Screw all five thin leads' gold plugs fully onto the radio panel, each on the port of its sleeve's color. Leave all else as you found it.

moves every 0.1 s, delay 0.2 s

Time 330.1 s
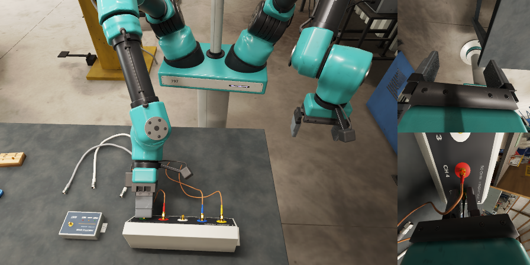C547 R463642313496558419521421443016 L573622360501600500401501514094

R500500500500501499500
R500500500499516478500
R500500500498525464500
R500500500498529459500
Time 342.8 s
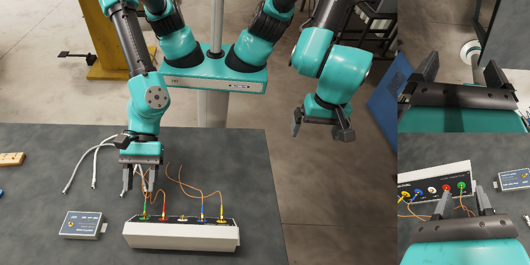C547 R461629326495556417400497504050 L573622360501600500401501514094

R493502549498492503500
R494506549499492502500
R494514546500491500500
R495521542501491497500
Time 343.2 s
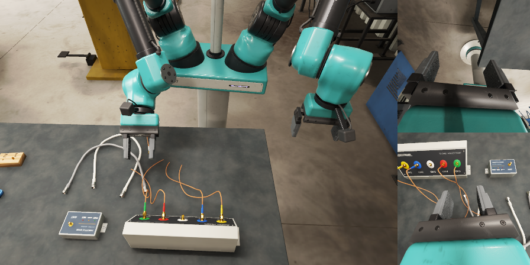C547 R458628348500553415401489493050 L573622360501600500401501514094

R496529536502492495500
R498532528502493494500
R500528519502495494500
R501519512502497495500
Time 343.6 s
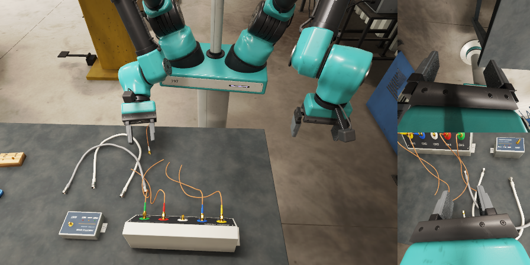C547 R456636366513553416402492480050 L573622360501600500401501514094

R500510506
hold
hold
hold
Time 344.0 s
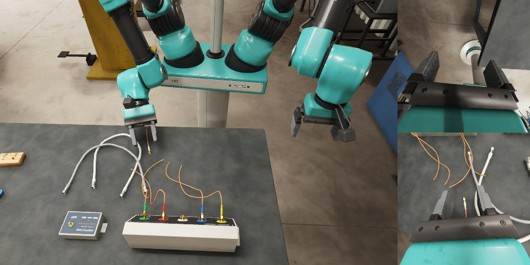C547 R455645372521554419403500475050 L573622360501600500401501514094

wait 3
R501504500500500500469
R502508500
R502512500
R502514500500501500500
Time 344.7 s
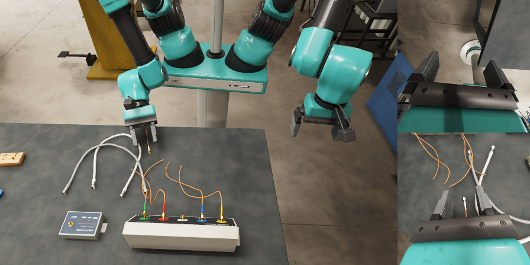C547 R456647372521554419403500475043 L573622360501600500401501514094

R502513501
R501509500
R500506500
R499503500
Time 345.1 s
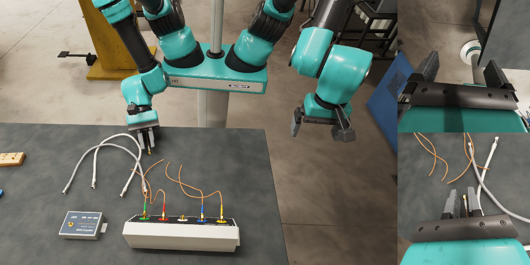C547 R457652372520554419403500476019 L573622360501600500401501514094

hold
R500501500
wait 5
R500501500501500500481
hold
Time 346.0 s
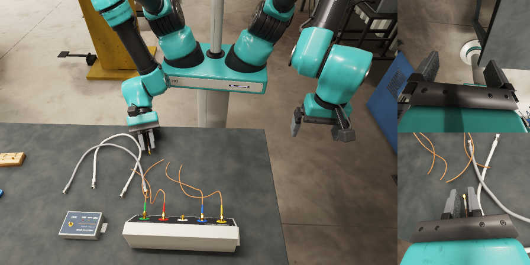C547 R457653372520554418403499476019 L573622360501600500401501514094

hold
R501501500500500499500
L500500500
hold
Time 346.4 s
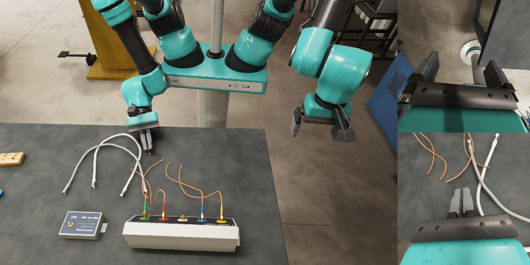C547 R456653372520555419403499476004 L573622360501600500401501514094

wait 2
R500498500
R500495500
R500489499499500501500
R500485498499501503500
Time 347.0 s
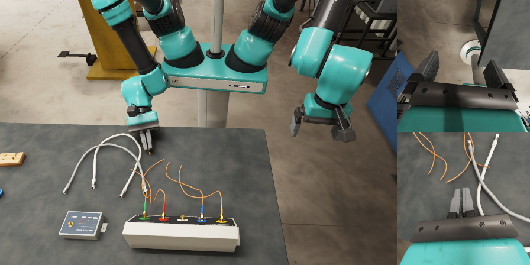C547 R457653372521555419403500476003 L573622360501600500401501514094

R501480495498503507500
R502476491496505511500
R502474489496507514500
R503474487497508515500
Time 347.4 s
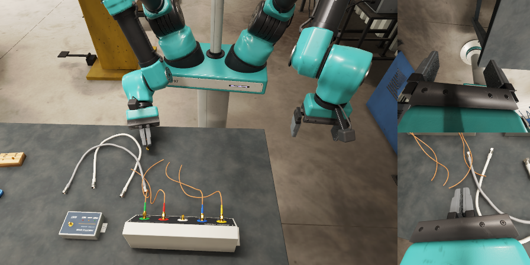C547 R457645371514553417403492479003 L573622360501600500401501514094

R505474484498510514500
R507475481499511513500
R509479477501512512500
R511483474503513510500
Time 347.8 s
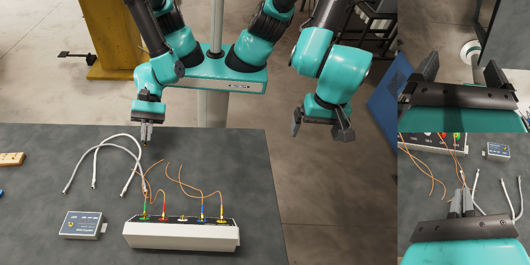C547 R458633364491551414405471492003 L573622360501600500401501514094

R513489472506514508500
R514492471508514505500
R515496471510512501500
R516498471511511498500
